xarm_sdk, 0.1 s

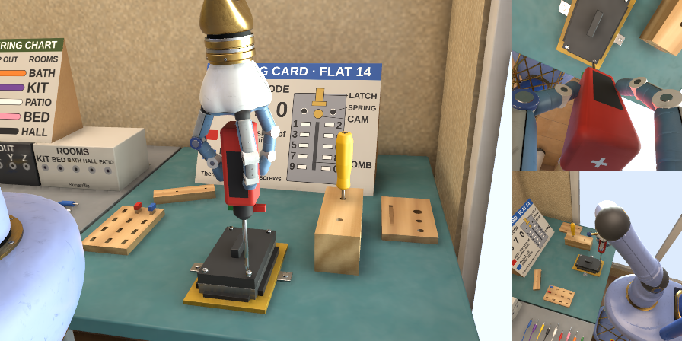R 317 -237 967, 3 -4 -100, -5 -100 3, 42, tips 0 -29 145, 28 16 146, -21 15 145. Base. Camera -249 -402 1197, 90 23 -36, 24 -97 -4
arm.set_servo_cartesian([317.1, -237.3, 966.8, 178.1, -2.0, -2.9])
arm.set_gripper_position(253)
arm.move_thumb(0.0, -28.5, 144.8)
arm.move_index(28.4, 16.2, 146.5)
arm.move_middle(-21.4, 15.3, 144.8)
base.move(0.0, 0.0, 0.0)

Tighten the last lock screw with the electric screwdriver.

arm.set_servo_cartesian([317.1, -240.6, 967.6, 178.1, -2.0, -2.9])
arm.set_gripper_position(166)
arm.move_thumb(0.0, -0.5, 130.7)
arm.move_index(-11.4, -5.3, 121.2)
arm.move_middle(9.7, -5.6, 123.4)
